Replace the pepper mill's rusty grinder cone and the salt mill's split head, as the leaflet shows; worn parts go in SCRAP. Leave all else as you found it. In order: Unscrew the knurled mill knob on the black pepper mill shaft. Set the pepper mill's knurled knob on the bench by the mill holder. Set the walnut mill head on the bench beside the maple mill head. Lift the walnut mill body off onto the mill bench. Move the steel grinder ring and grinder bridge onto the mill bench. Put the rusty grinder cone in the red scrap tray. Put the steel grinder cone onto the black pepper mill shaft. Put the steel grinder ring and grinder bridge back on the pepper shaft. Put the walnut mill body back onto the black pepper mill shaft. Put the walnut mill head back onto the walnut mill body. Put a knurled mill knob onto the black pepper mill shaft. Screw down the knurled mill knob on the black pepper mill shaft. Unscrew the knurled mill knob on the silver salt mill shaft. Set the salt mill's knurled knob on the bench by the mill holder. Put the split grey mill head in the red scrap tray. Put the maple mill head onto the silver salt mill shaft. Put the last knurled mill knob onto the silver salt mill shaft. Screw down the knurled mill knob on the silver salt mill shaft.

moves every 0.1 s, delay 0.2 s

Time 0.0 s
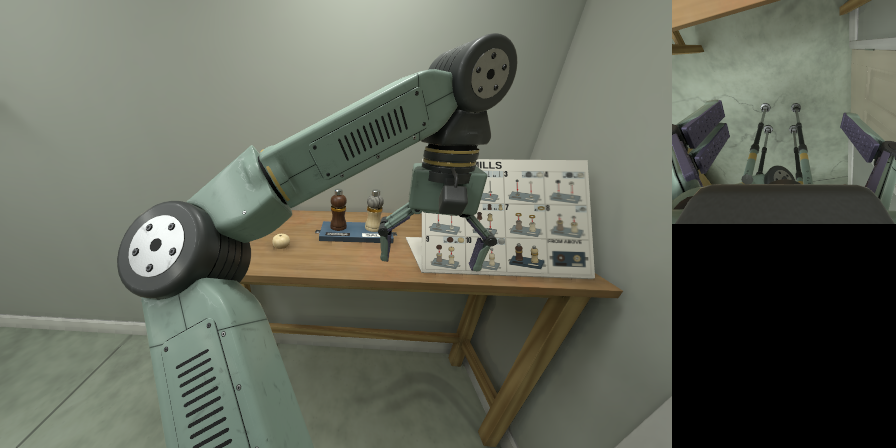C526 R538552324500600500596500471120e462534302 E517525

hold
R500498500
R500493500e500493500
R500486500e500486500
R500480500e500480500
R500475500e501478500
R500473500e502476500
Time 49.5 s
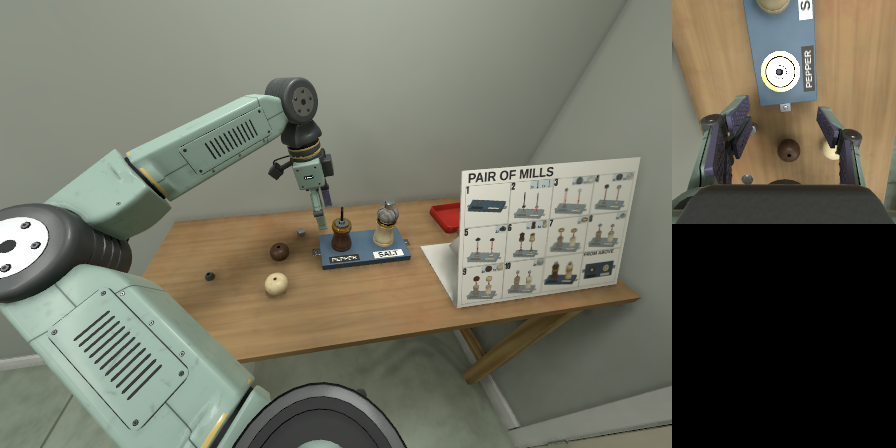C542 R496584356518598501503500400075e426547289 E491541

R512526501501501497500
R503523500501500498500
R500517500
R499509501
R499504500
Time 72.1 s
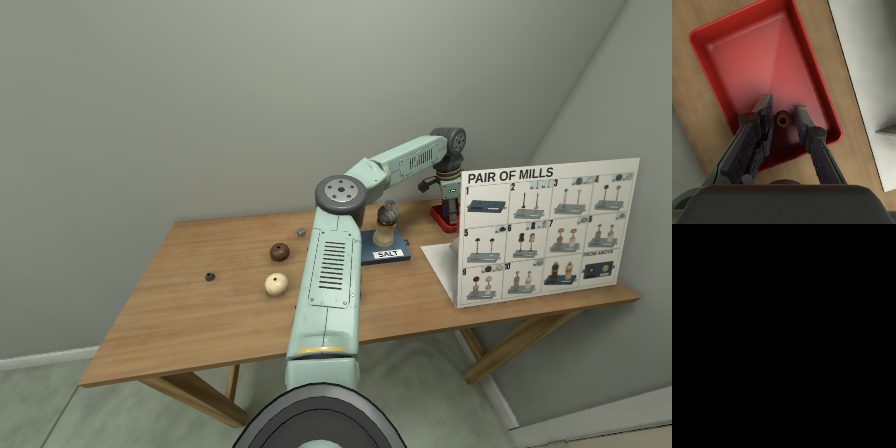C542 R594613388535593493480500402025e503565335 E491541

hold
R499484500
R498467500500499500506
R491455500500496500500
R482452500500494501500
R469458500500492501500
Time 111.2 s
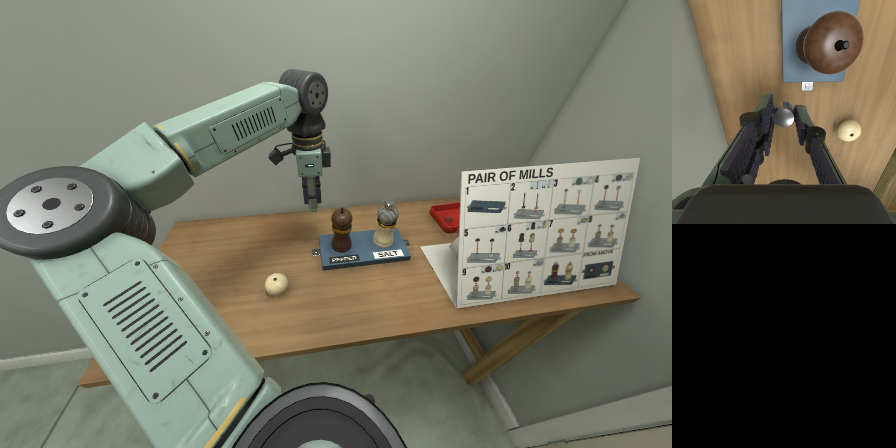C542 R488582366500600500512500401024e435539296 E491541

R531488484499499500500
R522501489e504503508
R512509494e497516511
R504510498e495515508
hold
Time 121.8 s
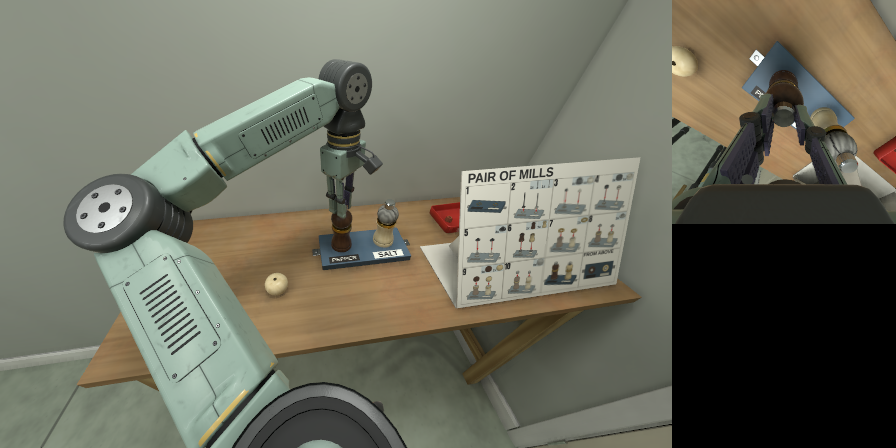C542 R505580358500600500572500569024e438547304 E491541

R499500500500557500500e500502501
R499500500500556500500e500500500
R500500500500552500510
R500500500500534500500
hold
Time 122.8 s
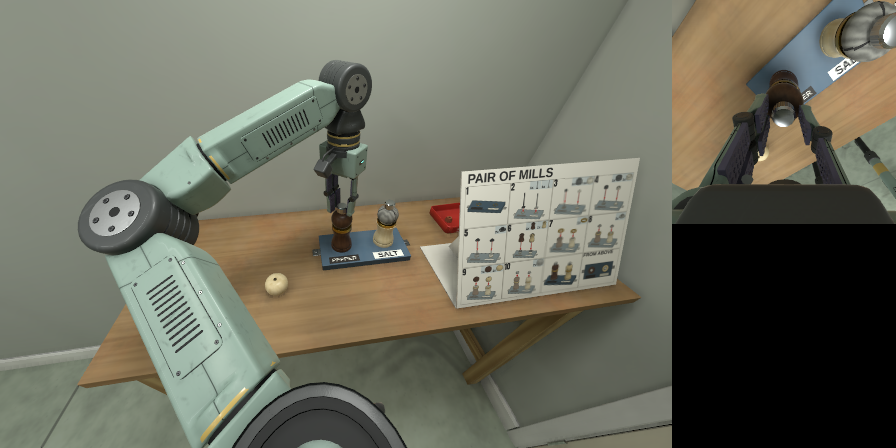C542 R505580357500600500585500447034e438550306 E491541

R500499500500443500500
R499500500500443500500
R499500500500444500500e500492495
R500500500500443500500e499501500
R500500500500444500500e500500500
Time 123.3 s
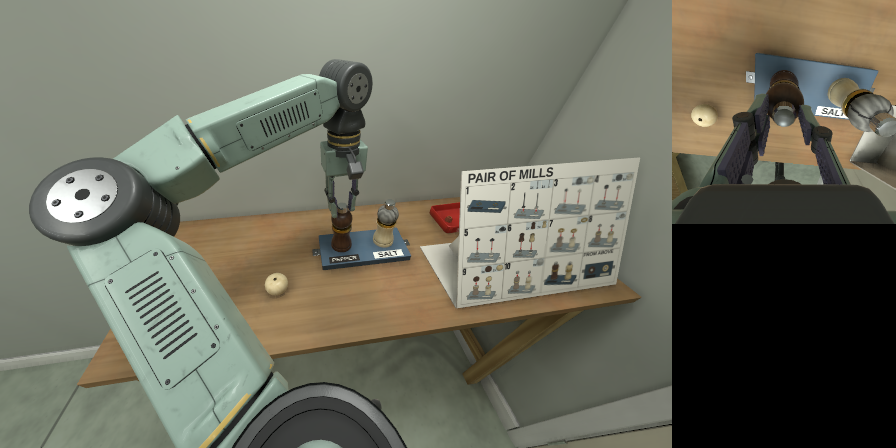C542 R505580357500600500593500536034e438539300 E491541

R500500500500443500500e500502501
R500500500500444500500e500498498
R500500500500445500500e500499499
R500500500500444500500e500499499
R500500500500443500500e499501500
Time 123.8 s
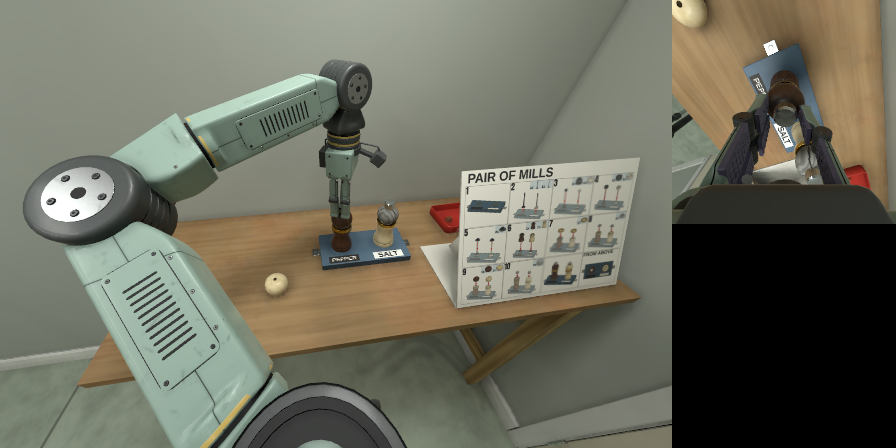C542 R505580357500600500514500599034e438539300 E491541

R500500500500444500500e499502501
R500500500500444500500e500499500
R500500500500444500500e500501501
R500500500500444500500e500500500
R500500500500445500500e500501500
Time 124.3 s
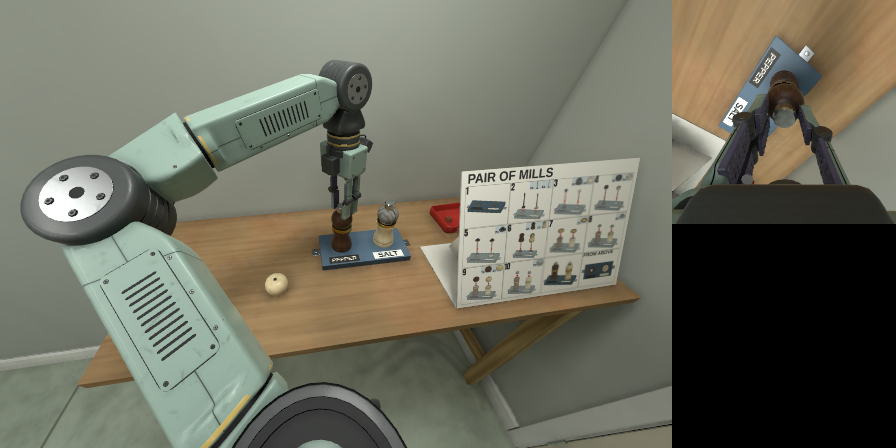C542 R505580357500600500422500562034e438539300 E491541

R500500500500444500500e500502501
R500500500500443500500e500500500
R500500500500443500500e500498499
R500500500500444500500e501496498
R500500500500443500500e500501501
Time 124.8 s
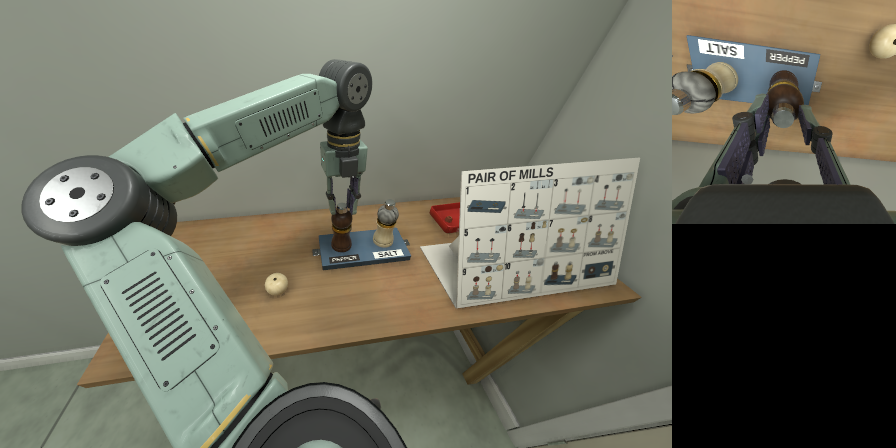C542 R505580357500600500407500464034e438539300 E491541

R500500500500444500500e500500500
R500500500500443500500e500501500
R500500500500447500500
R500500500500467500500
R500499500500488500500
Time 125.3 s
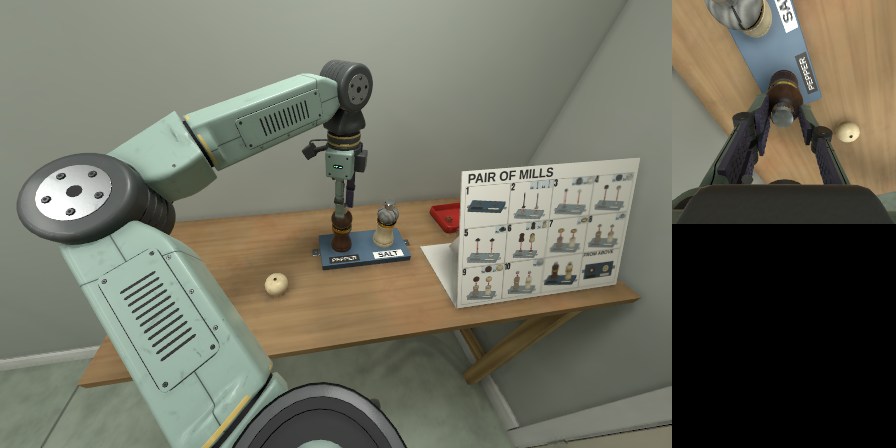C542 R505580357500600500484500401034e438539300 E491541

R500500500
R500500500500500499482
hold
R500500500500500500500
hold
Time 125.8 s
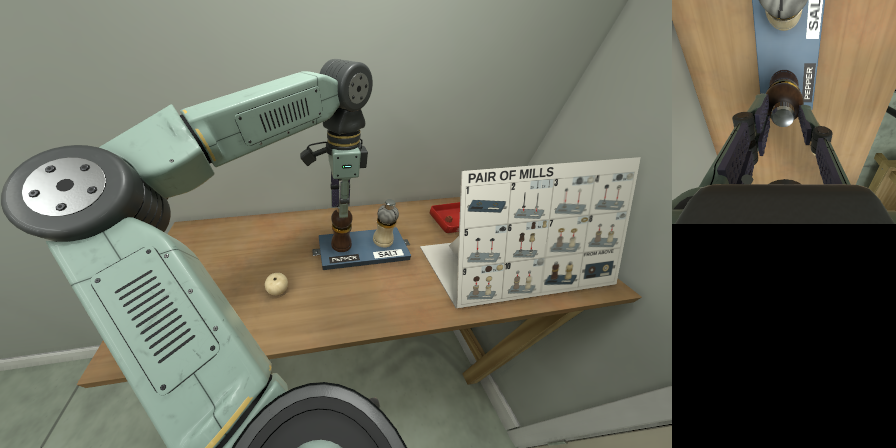C542 R505580357500600500514500401033e439536298 E491541

hold
hold
hold
hold
R500500499500523500500e498512508
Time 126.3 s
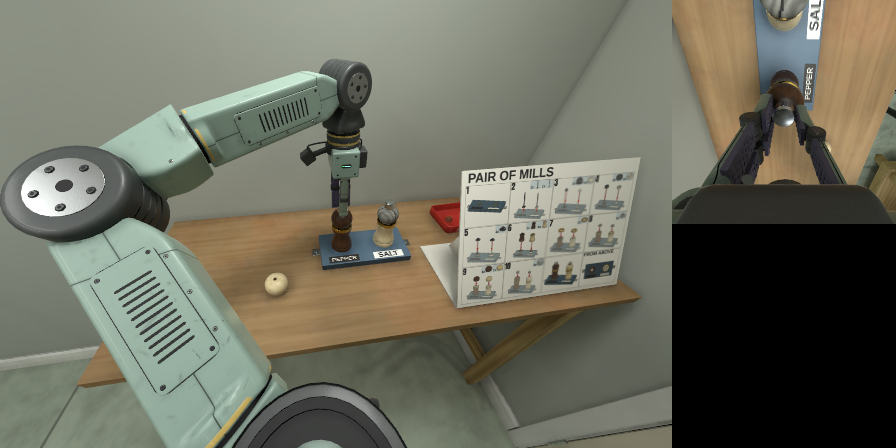C542 R505580358500600500514500401024e439536298 E491541

R500500499500547500500
R500500499500557500500
R500500499500557500500
R500500499500556500500
R500500499500558500500e500509505
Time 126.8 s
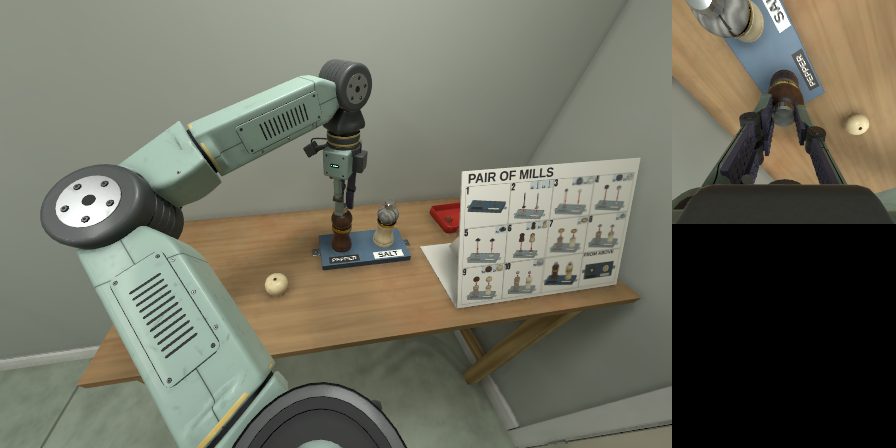C542 R505580358500600500453500412024e438543302 E491541

R500500499499558500500e500504502
R500500499500556500500e500500500
R500500499500558500500e500502501
R500500499500557500500e500500500
R500500499499557500500e500502501
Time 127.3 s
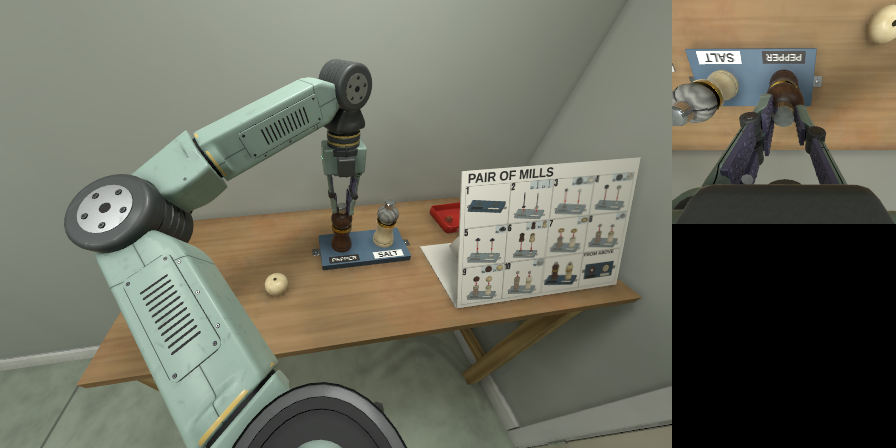C542 R505580358500600501400500497024e438547304 E491541

R500500498500557500500e500499500
R500500498500558500500e500502501
R499500499499558500500e500500500
R499500499499556500500e500496498
R499500499500557500500e500498499
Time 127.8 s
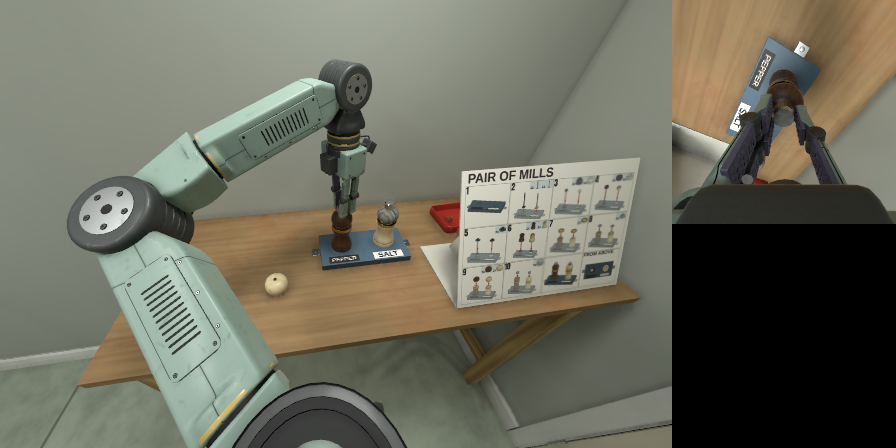C542 R505580358500600501447500585024e437548305 E491541

R499500499500557501490e500500500
R499500499500557501500e500501501
R499500499500558500500e500499500
R499500499500557500500e500501500
R499500499500556500500e500501500
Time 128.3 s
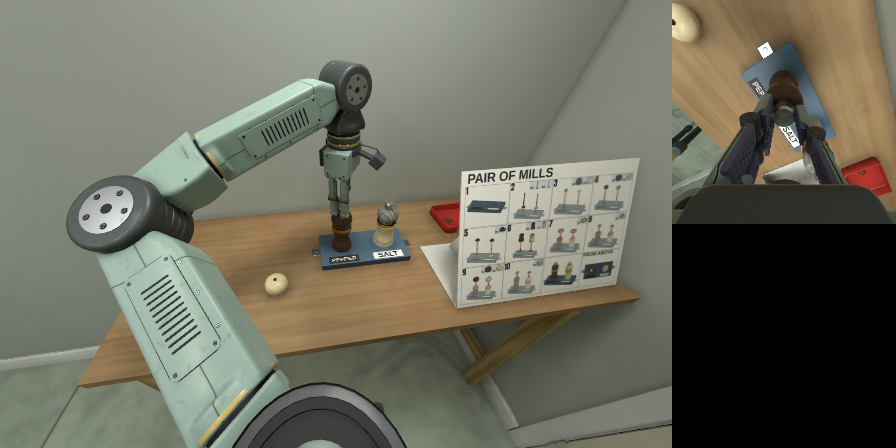C542 R505580358500600500547500588024e437548305 E491541

R499500499500557500500e500502501
R499500499500558500500e500499500
R499500499500557500500e500500500
R499500499500557500500e500505502
R500500499500553500510e500501500
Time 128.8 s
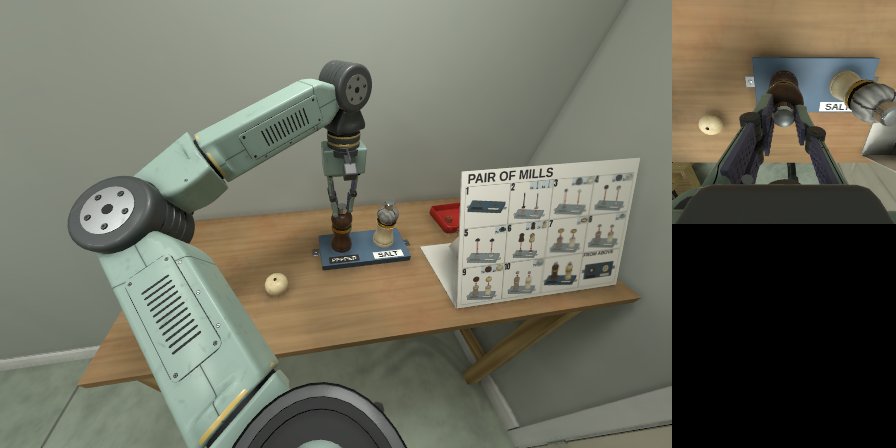C542 R505580357500600500600500504024e438548305 E491541

R500500499500535500500
hold
hold
R500500501500496500500
R500500501500477500500
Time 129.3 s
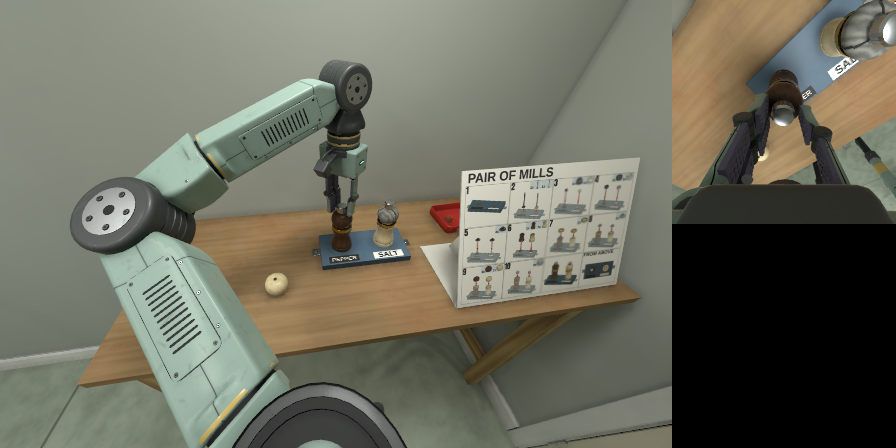C542 R505580357500600500584500445034e438549305 E491541

R500500500500456500500e500481489
R500500500500446500500
R499500500500444500500
R500500500500444500500e501491495
R500499500500444500500
